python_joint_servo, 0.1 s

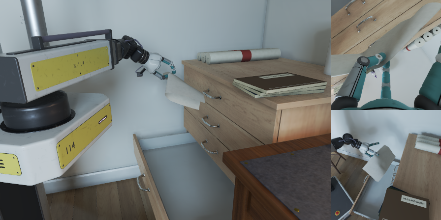R joints -85 28 28 -48 -52 39, 249 632 859, 64 56 -53, 12 61 78, 71, tips 0 -9 147, 98 57 126, -8 5 147. Torso joints 511. Camera 462 -471 1100, -20 91 -35, 98 21 -2
arm.servo_j([-1.484, 0.028, 0.028, -0.832, -0.912, 0.675])
arm.gripper.move(0.071)
arm.move_thumb(0.000, -0.009, 0.147)
arm.move_index(0.098, 0.057, 0.126)
arm.move_middle(-0.008, 0.005, 0.147)
torso.move(0.511)

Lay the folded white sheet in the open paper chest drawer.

arm.servo_j([-1.448, 0.033, 0.033, -0.648, -0.939, 0.570])
arm.gripper.move(0.068)
arm.move_thumb(0.000, -0.008, 0.147)
arm.move_index(0.097, 0.056, 0.127)
arm.move_middle(-0.005, 0.003, 0.145)
